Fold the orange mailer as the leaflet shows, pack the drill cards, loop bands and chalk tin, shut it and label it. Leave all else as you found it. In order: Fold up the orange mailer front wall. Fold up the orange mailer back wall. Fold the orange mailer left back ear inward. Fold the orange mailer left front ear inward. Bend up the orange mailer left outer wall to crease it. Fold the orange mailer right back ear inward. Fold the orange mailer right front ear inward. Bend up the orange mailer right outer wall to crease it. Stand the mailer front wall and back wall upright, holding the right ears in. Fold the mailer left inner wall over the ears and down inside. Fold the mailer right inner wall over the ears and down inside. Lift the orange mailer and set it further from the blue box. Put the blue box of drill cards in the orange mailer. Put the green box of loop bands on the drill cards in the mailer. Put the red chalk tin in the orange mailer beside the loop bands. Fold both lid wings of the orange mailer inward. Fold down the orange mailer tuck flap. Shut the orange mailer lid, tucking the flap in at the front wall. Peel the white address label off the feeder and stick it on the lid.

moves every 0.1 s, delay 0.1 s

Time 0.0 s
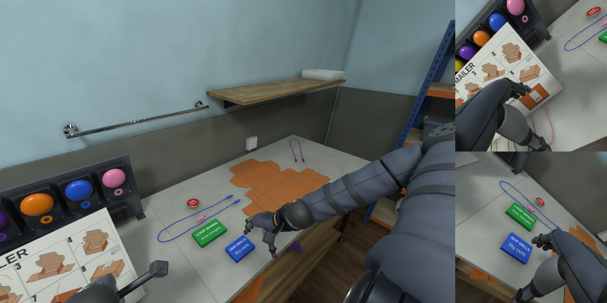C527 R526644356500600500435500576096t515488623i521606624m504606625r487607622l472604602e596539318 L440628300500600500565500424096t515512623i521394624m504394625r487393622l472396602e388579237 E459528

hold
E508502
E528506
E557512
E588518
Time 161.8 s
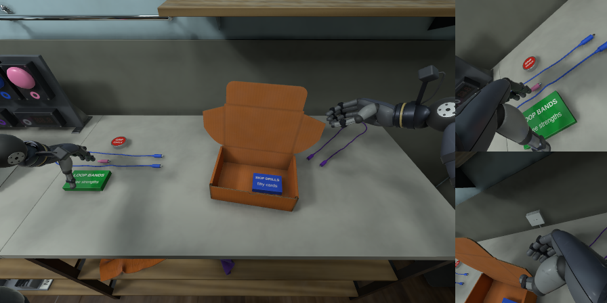C545 R576584361413549505513512598036t515521624i521573625m504573626r487573622l472575609e616591261 L383627348500600500498500400096t515509624i521397625m504397625r487397622l472397603e363546253 E510545

L499525500
L500513500
hold
hold
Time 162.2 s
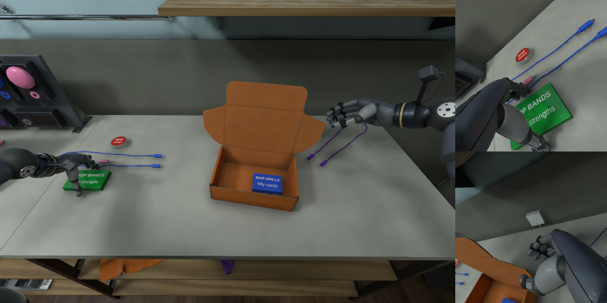C545 R576585361413549505513512598036t515521624i521573625m504573626r487573622l472575609e616591261 L382636349500600500498500400096t515509624i521397625m504397625r487397622l472397603e364550256 E510545

L500500500t500495500i500504500m500504500r500504500l501503502
Li500505500m500505500r500505500
Lt500495500i500505500m500505500r500505500
Lt500495500i500504500m500505500r500505500l500502501
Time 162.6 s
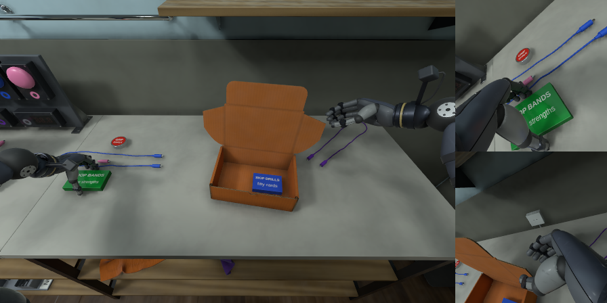C545 R576585361413549505513512598036t515521624i521573625m504573626r487573622l472575609e616591261 L382636349500600500498500400087t515504624i521402625m504401625r487401622l472400605e364550256 E510545

Lt500495500i500505500m500505500r500505500
Lt500495500i500504500m500505500r500505500
Lt500495500i500504500m500505500r500505500l500502501
Lt500495500i500505500m500505500r500505500
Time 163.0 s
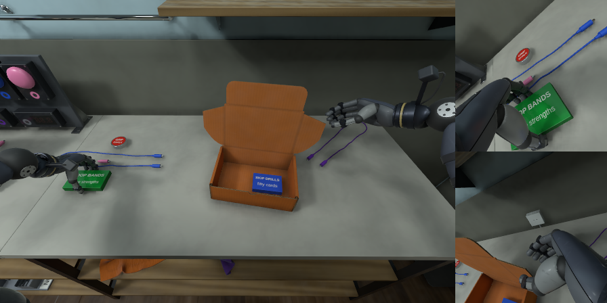C545 R576585361413549505513512598036t515521624i521573625m504573626r487573622l472575609e616591261 L382636349500600500498500400076t515499624i521407625m504407625r487407622l472402606e364550256 E510545

Lt500498500m500505500r500505500l500502501
Lt499497500i500501500m501500500r500504500l500507503
Lt500490501i500502501m501500500r500501500l500508503
Lt500485500i500504500m500501499
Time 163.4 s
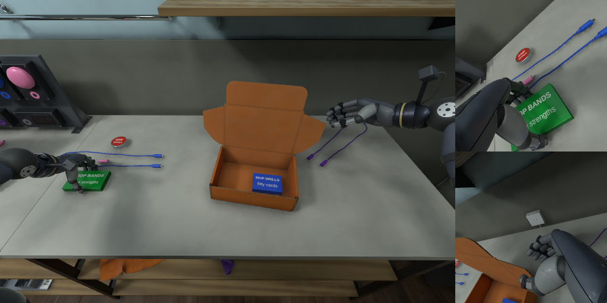C545 R576585361413549505513512598036t515521624i521573625m504573626r487573622l472575609e616591261 L382636349500600500498500400073t516498624i521410625m504410625r487411622l472408608e364550256 E510545

Lt500485500i500506500m500503500
Li500507500m500504500l500501500
Lm500505500l500501500
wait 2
L500483500
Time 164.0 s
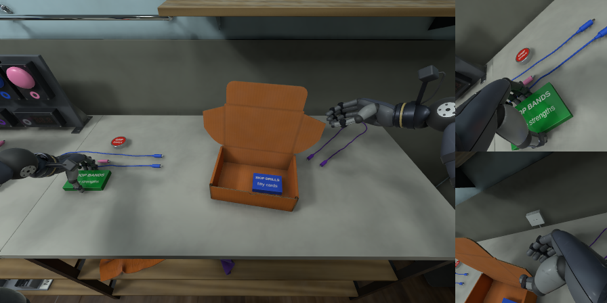C545 R576585361413549505513512598036t515521624i521573625m504573626r487573622l472575609e616591261 L382636349500600500498500400070t516495625i521410625m504410625r487410622l473412609e364550256 E510545

L504469500
L523471499
L544483498500501499500
L554489499500502499500
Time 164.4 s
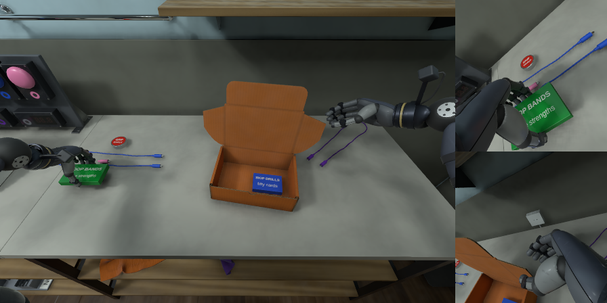C545 R576584361413549505513512598036t515521624i521573625m504573626r487573622l472575609e616591261 L386626348500600500498500400070t516495625i521410625m504410625r487410622l473412609e364547254 E510545

L555490500
L555490499499502500500
L554490499
L554490499500502499500
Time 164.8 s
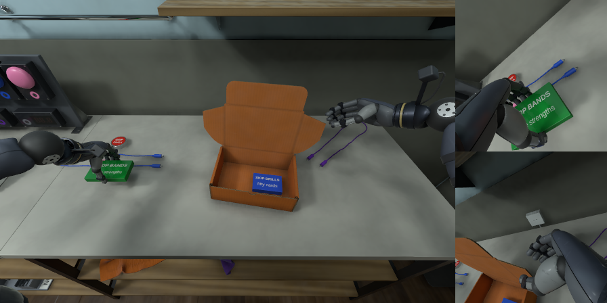C545 R576585361413549505513512598036t515521624i521573625m504573626r487573622l472575609e616591261 L410622348500600500496500400070t516495625i521410625m504410625r487410622l473412609e364553259 E510545

L555490499500502499500
L555490499500502500500e515527533
L555490499500502500500e519527536
L555490499500502500500
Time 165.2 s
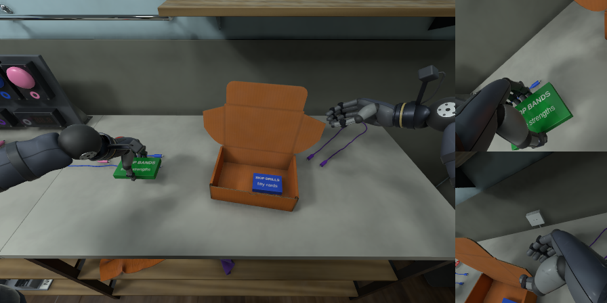C545 R576585361413549505513512598036t515521624i521573625m504573626r487573622l472575609e616591261 L433618347501600499493499400070t516495625i521410625m504410625r487410622l473412609e369565271 E510545

L554492498499502499500
L554492499500502499500
L555492499500502500500
L555493498500502500500
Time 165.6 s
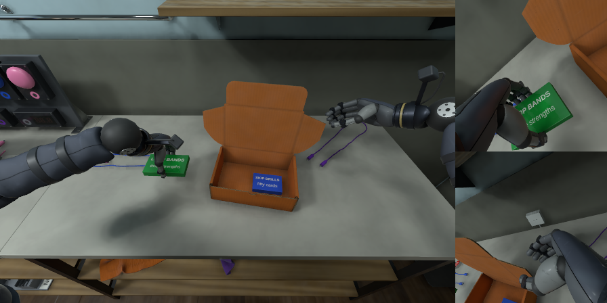C545 R576585361413549505513512598036t515521624i521573625m504573626r487573622l472575609e616591261 L457614346502600499490499400070t516495625i521410625m504410625r487410622l473412609e381577287 E510545

L555494498500502500500
L555495499500502500500t498488500r501503500e548511533
L555496499500502500500e549507530
L555498498500502500500e551506526
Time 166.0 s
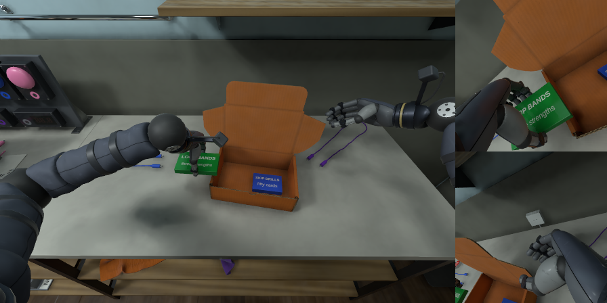C545 R576585361413549505513512598036t515521624i521573625m504573626r487573622l472575609e616591261 L481611346501600499488499401070t516495625i521410625m504410625r487410622l473412609e401584303 E510545

L555499498501502500500e552505522
L555500498501502500500e552503518
L555500498500502500500t501487500m499504500e553502514
L555500498500502500500e552499511
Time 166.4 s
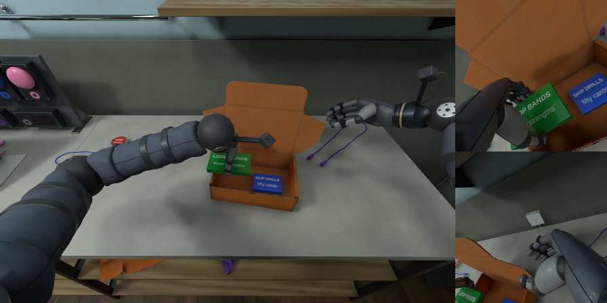C545 R576585361413549505513512598036t515521624i521573625m504573626r487573622l472575609e616591261 L502611345501600499485500401070t515495625i521410625m504410625r488410621l473412609e424586313 E510545

L553500499501502500500e550496508
L547500499
L538499498501501500500
L521499498
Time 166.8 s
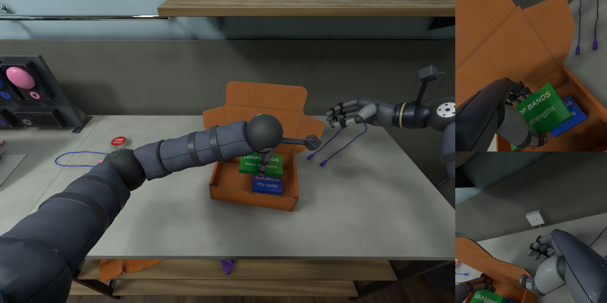C545 R576585361413549505513512598036t515521624i521573625m504573626r487573622l472575609e616591261 L526611344500600500482500402070t515495625i521410625m503410625r488410622l473412609e445585316 E510545

hold
L499500500500500499500
hold
L500502500
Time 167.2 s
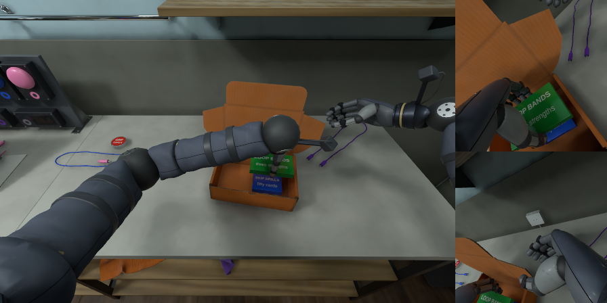C545 R576585361413549505513512598036t515521624i521573625m504573626r487573622l472575609e616591261 L534611344500600500482500402070t515495625i521410625m503410625r488410622l473412609e451585316 E510545

L500515500
L499530501
L499537500
L499536500e496513493
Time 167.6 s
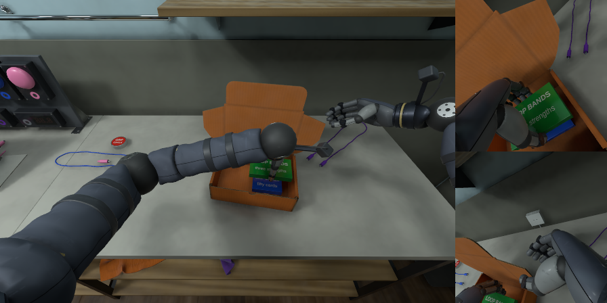C545 R576585361413549505513512598036t515521624i521573625m504573626r487573622l472575609e616591261 L533618344500600500482500402070t515495625i521410625m503410625r488410622l473412609e450588315 E510545

L500528500
L500518500t500490500i500505500m500503500r500502500
L500509499t500497500i500502500m500501500r500501500
Lt500501500i500499500m500499500r500499500l500499500
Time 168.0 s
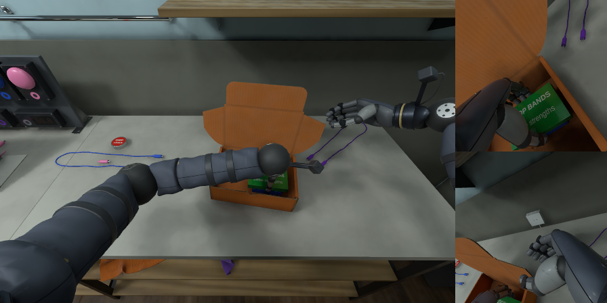C545 R576585361413549505513512598036t515521624i521573625m504573626r487573622l472575609e616592261 L533630344500600500482500402070t515495625i521410625m503410625r488410622l473412609e448593312 E510545

Lt500502500i500498500m500498500r500498500
Lt500503500i500497500m500497500r500496500l500498499
Lt500504500i500496500m500496500r500495500l500496499
Lt500508500i500493500m500493500r500492500l500490496
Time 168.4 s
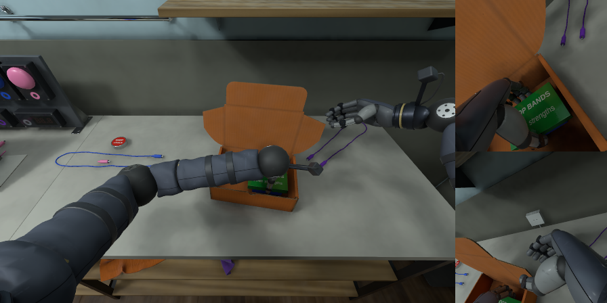C545 R576585361413549505513512598036t515521624i521573625m504573626r487573622l472575609e616592261 L533631344500600500482500402077t516498625i521407625m503407625r488407622l473411609e448594312 E510545

Ll500491496
hold
hold
Ll500500501
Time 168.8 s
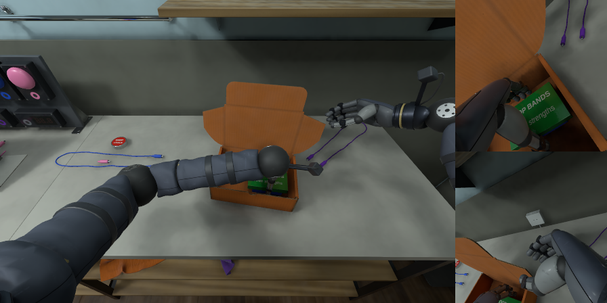C545 R576585361413549505513512598036t515521624i521573625m504573626r487573622l472575609e616592261 L533631344500600500482500402090t515506624i521400625m503401625r488400622l473401605e448594312 E510545

Lm501500500l500501501
Ll499500500
Ll500499500
hold
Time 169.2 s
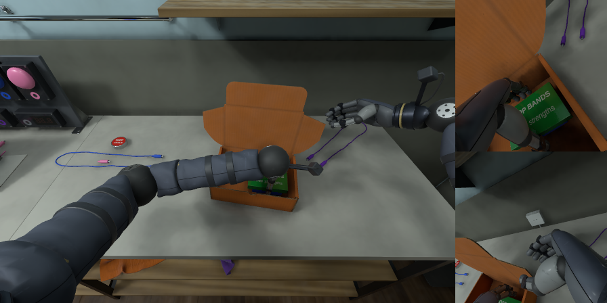C545 R576585361413549505513512598036t515521624i521573625m504573626r487573622l472575609e616592261 L533631344500600500482500402090t515506624i521400625m504401625r488400622l472402606e448594312 E510545

L500496500
L500476500
L496457501t500496500i500505500m500504500r500504500l500501501
L477463502500501499500t500495500m500505500r500505500
